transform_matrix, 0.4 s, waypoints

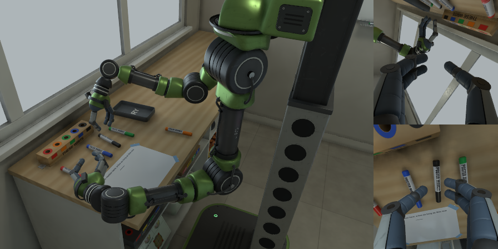R 629 87 842, 0 0 -100, -19 -98 0, 29, tips 0 -24 145, 12 23 146, -12 23 146. L 492 341 906, 61 -79 0, 76 59 -26, 29, tips 0 24 145, 12 -22 146, -12 -22 146. Base. Camera -69 916 1583, 30 -76 -57, -92 -39 4
right matrix: 0.982 -0.189 -0.001 0.629 -0.189 -0.982 -0.003 0.087 -0.001 0.003 -1.000 0.842; gripper: 0.029; thumb: 0.000 -0.024 0.145; index: 0.012 0.023 0.146; middle: -0.012 0.023 0.146
left matrix: -0.206 0.761 0.615 0.492 -0.161 0.593 -0.789 0.341 -0.965 -0.262 0.001 0.906; gripper: 0.029; thumb: 0.000 0.024 0.145; index: 0.012 -0.022 0.146; middle: -0.012 -0.022 0.146
base: 0.000 0.000 0.000

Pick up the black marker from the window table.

right matrix: 0.982 -0.190 -0.001 0.629 -0.190 -0.982 -0.003 0.087 -0.001 0.003 -1.000 0.827; gripper: 0.030
left matrix: -0.206 0.762 0.614 0.492 -0.160 0.593 -0.789 0.341 -0.965 -0.261 0.000 0.892; gripper: 0.030; index: 0.012 -0.023 0.146; middle: -0.012 -0.023 0.146
